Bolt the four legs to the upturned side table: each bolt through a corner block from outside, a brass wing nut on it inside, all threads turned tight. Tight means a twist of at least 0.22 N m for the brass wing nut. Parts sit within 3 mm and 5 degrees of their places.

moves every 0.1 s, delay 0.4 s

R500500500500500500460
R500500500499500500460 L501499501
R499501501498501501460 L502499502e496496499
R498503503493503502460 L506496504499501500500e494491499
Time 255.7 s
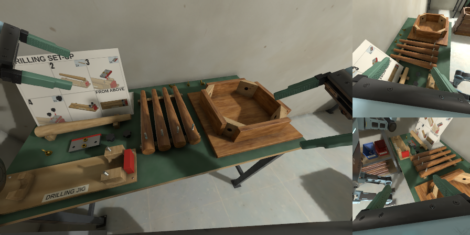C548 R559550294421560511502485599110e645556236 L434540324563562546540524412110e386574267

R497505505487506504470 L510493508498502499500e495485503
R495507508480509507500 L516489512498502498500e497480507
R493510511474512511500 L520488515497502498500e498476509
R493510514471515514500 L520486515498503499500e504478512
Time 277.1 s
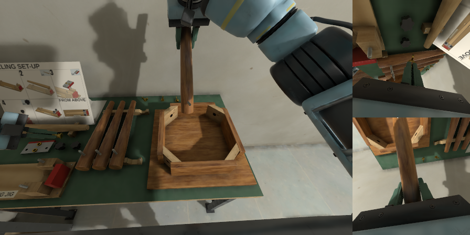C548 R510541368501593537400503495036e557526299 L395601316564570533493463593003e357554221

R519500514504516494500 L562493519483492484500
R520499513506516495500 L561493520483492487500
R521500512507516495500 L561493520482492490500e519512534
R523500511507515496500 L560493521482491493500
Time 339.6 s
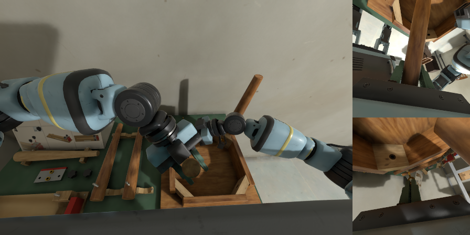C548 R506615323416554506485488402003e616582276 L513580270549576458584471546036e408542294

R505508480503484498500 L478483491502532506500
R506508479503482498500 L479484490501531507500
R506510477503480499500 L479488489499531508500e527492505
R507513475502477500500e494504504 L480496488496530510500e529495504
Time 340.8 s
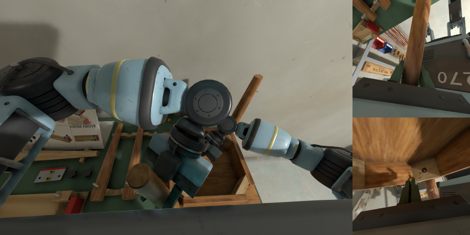C548 R514628296436558449562500421003e610586278 L489576254452567444575498434036e438537299

R500502499500500500500
hold
R500500500
hold
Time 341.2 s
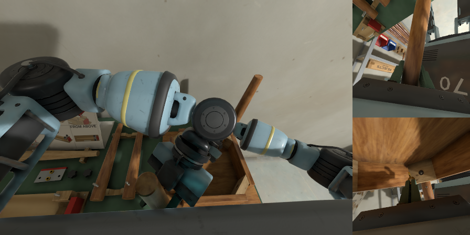C548 R514629295438558447565500424003e609587278 L488579253448564444574500432036e441537299

hold
hold
hold
R499499500
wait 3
L500505500
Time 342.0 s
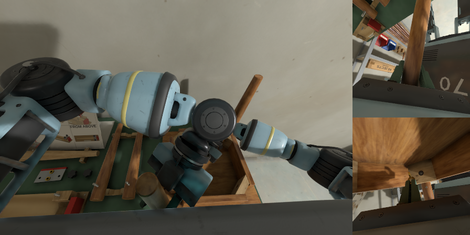C548 R514629295438558447565500424003e609587278 L488579253448564444574500432036e441537299

L499512501
L497518501
L496521501500500501500e497511501
L498520501e501509500
L500516502e501508500
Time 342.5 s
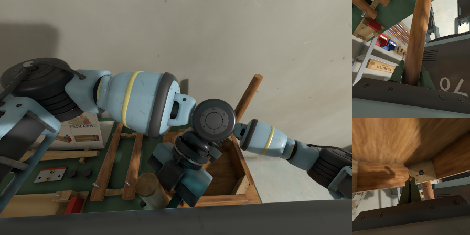C548 R514629295438558447565500424003e609587278 L488580253448565444574500432036e440539299

L502510504e502506500
L504506505e503503500
L504501504e504496500
L503500503e503492500
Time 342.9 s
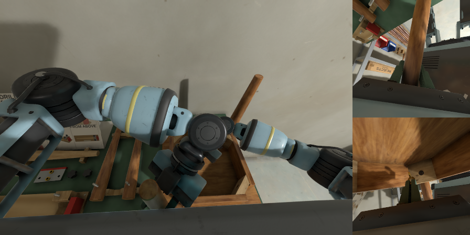C548 R514629295438558447565500424003e609587278 L487589254448564443574500432036e440544299

Le502494500
hold
hold
L501499500
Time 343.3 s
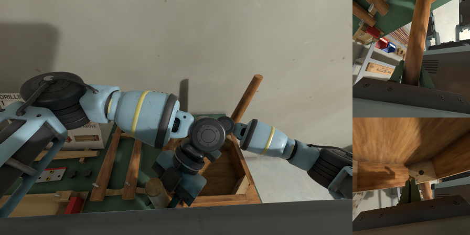C548 R514629295438558447565500424003e609587278 L488591255448564443574500432036e441543299

L502499502
L503499503
L504499504
L504499504
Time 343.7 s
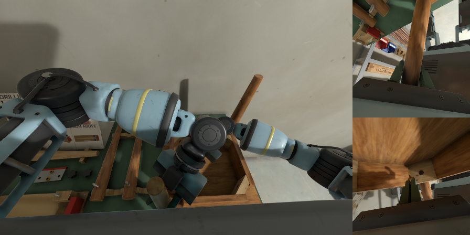C548 R514629295438558447565500424003e609587278 L489591255448564443574500432036e442543299

L504500504
L504500504
L504499505
L504499505
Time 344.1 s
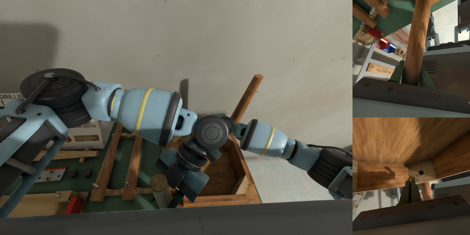C548 R514629295438558447565500424003e609587278 L490591257448564443574500432036e443543299

L504499504e503494500
L504499504e505490499
L504499504e505490499
L504499504e505491499
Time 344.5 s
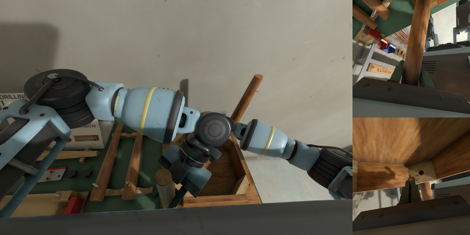C548 R514629295438558447565500424003e609587278 L492591259448564443574500432036e444543299

L504500505e505493499
L505499505
L504499504
L504499504
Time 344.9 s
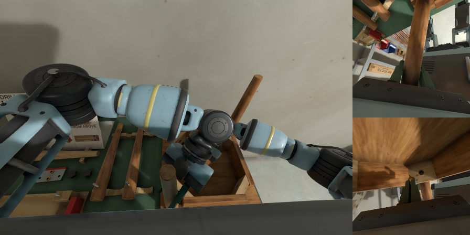C548 R514629295438558447565500424003e609587278 L493591260448563443574500432036e447540299

L504499505
L504500505
L504500504
L504499504
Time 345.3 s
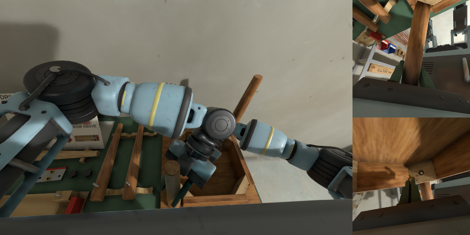C548 R514629295438557447565500424003e609587278 L495592263448564443574500432036e448539299

L505499505
L505499506
L500500500500500500500
L499500499
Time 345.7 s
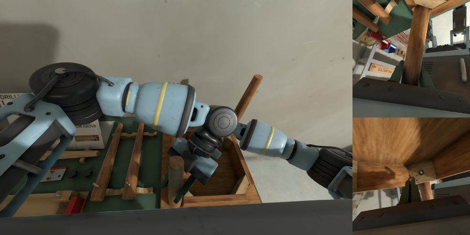C548 R514629295438558447565500424003e609587278 L497592264447562443574500432036e450540299

hold
hold
hold
hold
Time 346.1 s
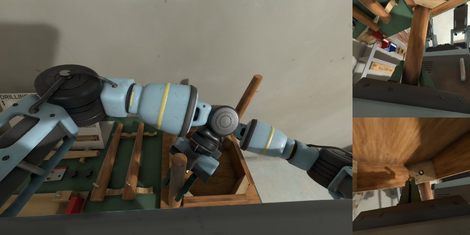C548 R514629295438558447565500424003e609587278 L497592264446561442573500432036e451540299

L501499500501500499500
R501503497500499500500 L499500499503500497500
R501506492500497500500 L498500497505500495500
R502510486500494500500 L499501498
R503513482500492500500 L501501500503500498500
R502513482500493500500 L501503502
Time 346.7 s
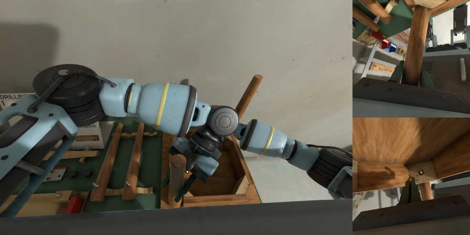C548 R514629294438558447565500424003e609587278 L497592264447563443573500432036e450540299

R500510485500495500500 L501505502
R498505490 L501507502
R498502495 L500509501
R499501499
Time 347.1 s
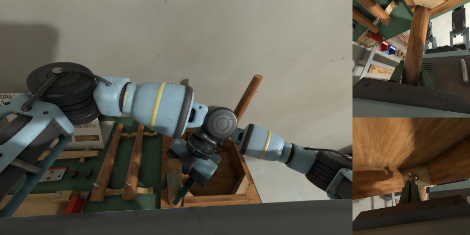C548 R515634287443557441572500431003e608589277 L496592263448565444573500432036e449540299

L500509501
L500509501
hold
hold
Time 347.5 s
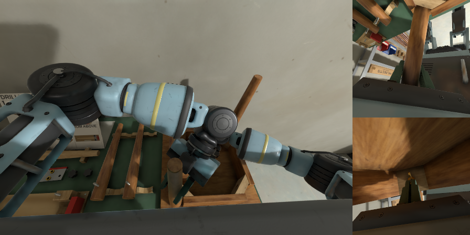C548 R514636285445558440574500432003e608590277 L496592264448565444573500432037e449540299

hold
hold
R500499502
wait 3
R499500500
R497500498
